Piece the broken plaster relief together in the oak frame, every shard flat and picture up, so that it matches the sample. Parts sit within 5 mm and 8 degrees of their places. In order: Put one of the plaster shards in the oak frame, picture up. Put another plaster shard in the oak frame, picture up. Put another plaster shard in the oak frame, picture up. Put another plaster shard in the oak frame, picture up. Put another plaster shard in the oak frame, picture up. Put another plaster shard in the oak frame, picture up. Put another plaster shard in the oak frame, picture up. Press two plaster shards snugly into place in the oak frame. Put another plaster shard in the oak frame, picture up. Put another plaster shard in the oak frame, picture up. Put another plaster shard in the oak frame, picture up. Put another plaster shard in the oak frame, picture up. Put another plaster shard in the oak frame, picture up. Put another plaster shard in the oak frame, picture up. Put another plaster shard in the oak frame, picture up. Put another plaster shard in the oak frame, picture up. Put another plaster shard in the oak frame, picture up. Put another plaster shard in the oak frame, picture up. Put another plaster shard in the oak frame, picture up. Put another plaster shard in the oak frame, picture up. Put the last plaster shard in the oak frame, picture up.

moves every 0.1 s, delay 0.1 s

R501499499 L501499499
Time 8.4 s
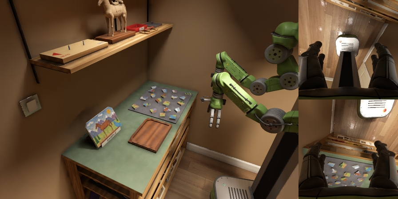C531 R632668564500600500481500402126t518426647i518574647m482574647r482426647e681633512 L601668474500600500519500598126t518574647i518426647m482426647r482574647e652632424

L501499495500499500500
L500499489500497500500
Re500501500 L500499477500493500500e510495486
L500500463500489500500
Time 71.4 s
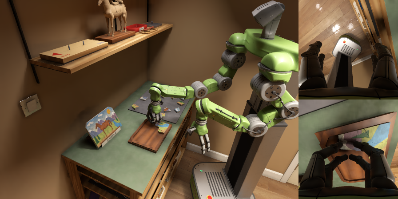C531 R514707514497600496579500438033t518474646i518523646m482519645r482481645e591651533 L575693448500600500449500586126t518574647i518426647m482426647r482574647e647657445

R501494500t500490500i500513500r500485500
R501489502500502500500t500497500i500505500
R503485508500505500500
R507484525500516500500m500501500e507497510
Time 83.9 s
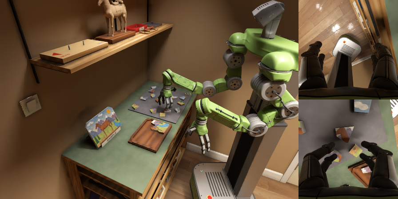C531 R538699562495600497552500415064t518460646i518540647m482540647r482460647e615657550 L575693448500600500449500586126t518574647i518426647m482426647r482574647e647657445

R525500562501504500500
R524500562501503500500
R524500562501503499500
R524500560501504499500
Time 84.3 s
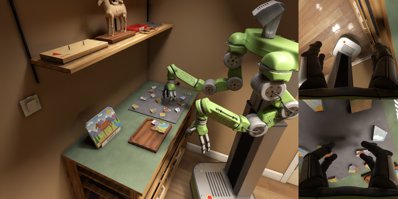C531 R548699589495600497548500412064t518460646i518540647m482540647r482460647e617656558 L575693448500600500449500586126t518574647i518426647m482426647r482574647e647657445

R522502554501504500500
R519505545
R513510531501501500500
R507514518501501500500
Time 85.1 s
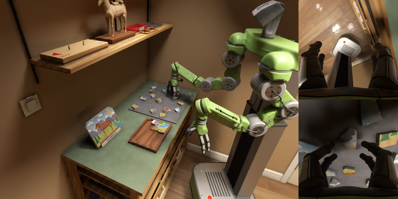C531 R557706613495600497543500410064t518460646i518540647m482540647r482460647e617657565 L575693448500600500449500586126t518574647i518426647m482426647r482574647e647657445

R501502499
R501501499
hold
hold
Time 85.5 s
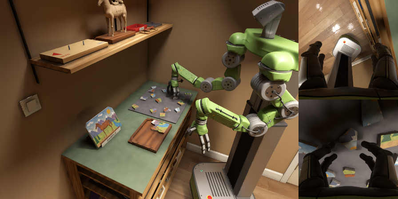C531 R557707613495600498543500410064t518460646i518540647m482540647r482460647e617658565 L575693448500600500449500586126t518574647i518426647m482426647r482574647e647657445

hold
hold
R501499499
R501499498
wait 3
R502504499t500506500i500494500m500494500r500506500
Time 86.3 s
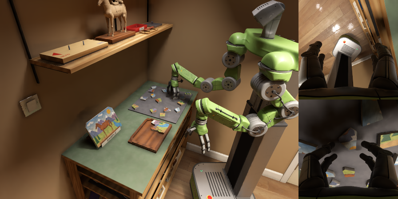C531 R557707613495600498543500410064t518460646i518540647m482540647r482460647e618658565 L575693448500600500449500586126t518574647i518426647m482426647r482574647e647657445

R503508499t500511500i500489500m500489500r500511500
R502508499t500512500i500488500m500488500r500512500
R501505500t500512500i500488500m500488500r500513500
R501503500t500512500i500488500m500488500r500513500
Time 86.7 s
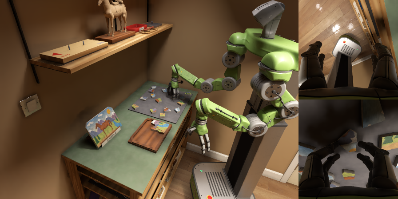C531 R558710613495600498543500410041t518472647i518529647m482528647r482472647e618659565 L575693448500600500449500586126t518574647i518426647m482426647r482574647e647657445

Rt500502499i500497499m500497499r500504499
Rt500508498i500489497m500490497r500510497
Rt500509497i500487496m500489496r500510496
Rt500510498i500486497m500488497r500511497
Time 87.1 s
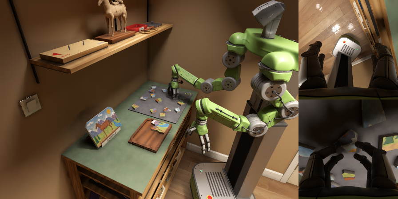C531 R558710613495600498543500410033t518476646i518524646m482518645r482483645e618659565 L575693448500600500449500586126t518574647i518426647m482426647r482574647e647657445

Rt500511498i500485497m500492498r500508498
Rt500511497i500484496m500495499r500506498
R501501499t500512496i500483494m500496498r500505498
R501500499t500513495i500481494m500496498r500504498
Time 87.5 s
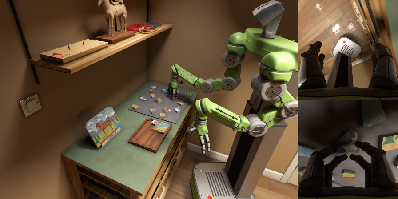C531 R558710613495600498543500410032t518476647i518524647m482509643r482492642e618659565 L575693448500600500449500586126t518574647i518426647m482426647r482574647e647657445

R501493499500501500500t500514495i500480493m500495498r500504498
R500485496500502500500t500516495i500479493r500504499
R494475485500508500500i500477492m500495498r500505498
R486471470500516500500t500517494i500476491m500494498r500506498
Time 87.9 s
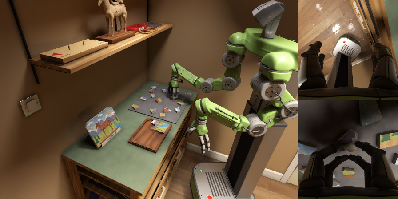C531 R557704611495600498538500408032t518477647i518525647m482507641r482494642e618658564 L575693448500600500449500586126t518574647i518426647m482426647r482574647e647657445

R478479455500526500500t500518494i500474490m500493497r500507497
R473492444500532500500
R471499439500534500500t500519493i500472489m500491496r500509496
R471499439499535500500
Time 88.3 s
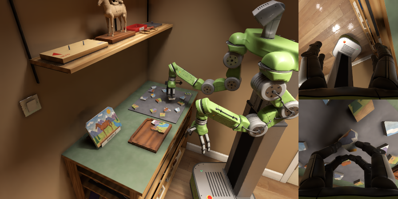C531 R546699589495600501496501400032t518477647i518525647m482506641r482494641e615659556 L575693448500600500449500586126t518574647i518426647m482426647r482574647e647657445

R471499440499535501500
R471499440499535501500
R471499439499535500500
R470499439499535500500
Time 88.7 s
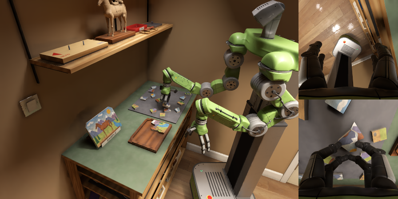C531 R533699563496600504447501415032t518477647i518525647m482506641r482494641e608662549 L575693448500600500449500586126t518574647i518426647m482426647r482574647e647657445

R470499439499534501500
R470499439500534501500
R471499440500534501500
R472498442499534501500
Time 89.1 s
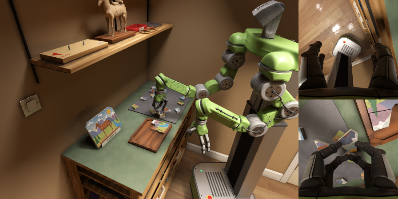C531 R521700537499600506412502452032t518477647i518525647m482506641r482494641e595660540 L575693448500600500449500586126t518574647i518426647m482426647r482574647e647657445

R475498447499531502500
R478498455499526502500
R483500466499520501500
R488500476499514501500
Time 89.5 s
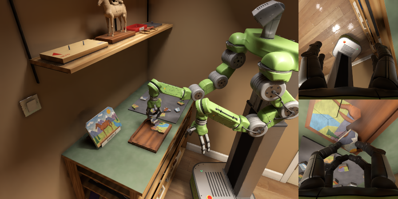C531 R511700518500600506401501489032t518477647i518525647m482506641r482494642e584655531 L575693448500600500449500586126t518574647i518426647m482426647r482574647e647657445

R493501486499508501500
R497502493499504501500
R500503498
R500503501
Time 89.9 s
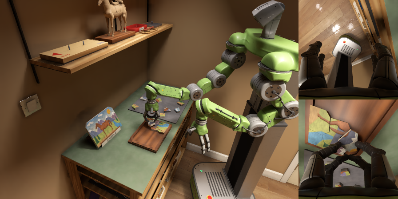C531 R509701513500600506400501498032t518477647i518525647m482506641r482494641e582653529 L575693448500600500449500586126t518574647i518426647m482426647r482574647e647657445

R501503501
hold
R501500501
R501500501
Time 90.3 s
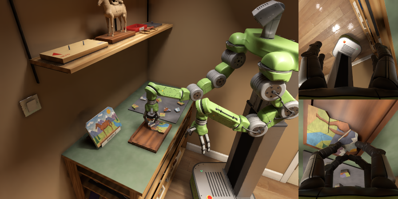C531 R509702513500600505400500497032t518477647i518525647m482506641r482494641e583654529 L575693448500600500449500586126t518574647i518426647m482426647r482574647e647657445

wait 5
R501499501
hold
R501499501
hold
hold
R499500501
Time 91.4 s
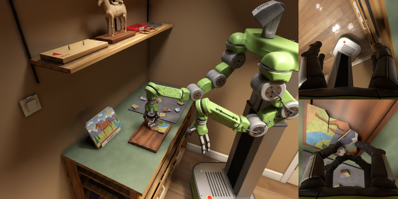C531 R509702514500600505400500497032t518477647i518525647m482506641r482494641e583654529 L575693448500600500449500586126t518574647i518426647m482426647r482574647e647657445

R498501501
R498503501
R500506500
R501508500
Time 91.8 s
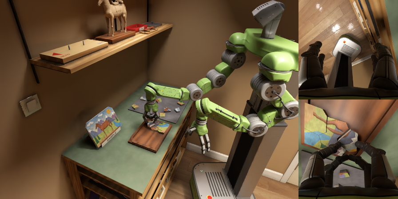C531 R508704514500600505400500497032t518477647i518525647m482506641r482494641e582654529 L575693448500600500449500586126t518574647i518426647m482426647r482574647e647657445

R502507500
R505504500
R507502500
R507501500
